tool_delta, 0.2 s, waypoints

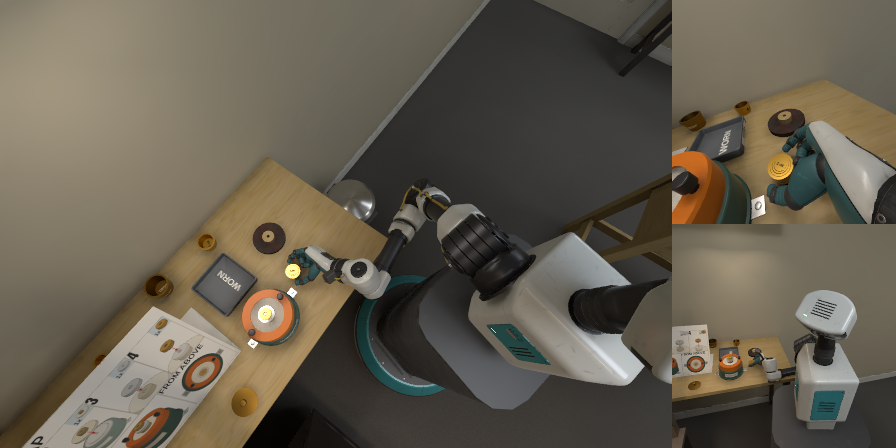R -98 900 192, -71 64 -29, -38 0 93, 34, tips 15 13 124, 15 81 125, 6 43 73, -10 40 64, -22 40 57. Base. Camera 1792, 2 94 35, 100 -2 0

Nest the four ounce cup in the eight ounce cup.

R496501504502510498499i500500500m500500501r500500501l500500502 B500500500
